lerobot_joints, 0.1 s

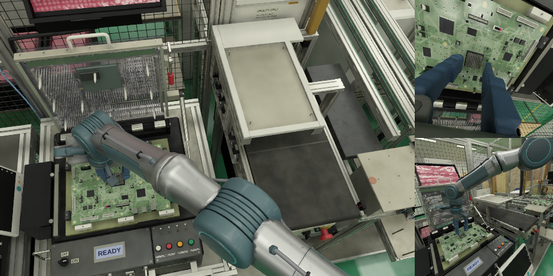R joints -40 84 31 3 59 39, 630 523 958, 5 10 -99, 0 99 10, 41. Torso joints 395. Camera 219 367 1841, 47 -14 -87, -19 -98 5
{"j1.pos": -40.2, "j2.pos": 83.5, "j3.pos": 31.0, "j4.pos": 3.3, "j5.pos": 59.4, "j6.pos": 38.6, "grip.pos": 46, "t1.pos": 394.8}

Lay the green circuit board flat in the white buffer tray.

{"j1.pos": -40.2, "j2.pos": 84.7, "j3.pos": 29.1, "j4.pos": 3.2, "j5.pos": 59.7, "j6.pos": 38.6, "grip.pos": 46, "t1.pos": 394.9}
